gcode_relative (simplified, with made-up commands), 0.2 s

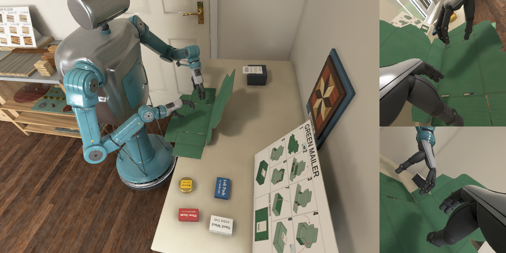R 407 -26 819, 47 35 -81, 65 49 58, 56, tips 15 12 125, 21 83 126, 5 84 126. L 432 143 814, -1 -2 -100, -54 84 -1, 89, tips 15 4 125, 21 -98 126, 4 -101 125. Base. Camera 665 -751 1561, -22 63 -74, 97 23 -10

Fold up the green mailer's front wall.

T1 G91 G1 X-39.2 Y20.5 Z-3.3 A4.9 B-6.1 C-0.5 S40.7
T1 M100 (thumb) 0.0 -0.3 0.0
T1 M100 (index) 0.0 -2.4 0.0
T1 M100 (middle) 0.0 -2.1 0.0
T2 G91 G1 X15.5 Y-39.1 Z-5.5 A4.4 B-2.8 C-6.9 S92.0
T2 M100 (thumb) -0.1 2.1 -0.7
T2 M100 (index) 0.1 -1.0 -0.7
